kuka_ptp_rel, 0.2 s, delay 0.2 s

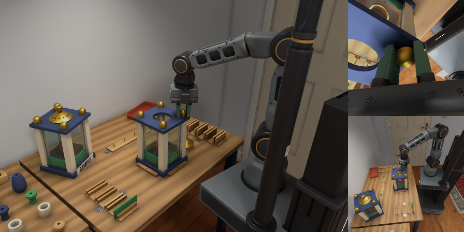R joints -25 -6 120 1 66 -122, 353 139 1001, 0 1 -100, -54 -84 0, 24. Torso joints 414. Base. Camera -392 776 1516, 69 -55 -48, -61 -79 2

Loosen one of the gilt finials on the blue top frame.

PTP_REL {A1 0.34, A2 0.06, A3 -0.07, A4 0.56, A5 0.13, A6 -4.89}
GRIP(0.0)
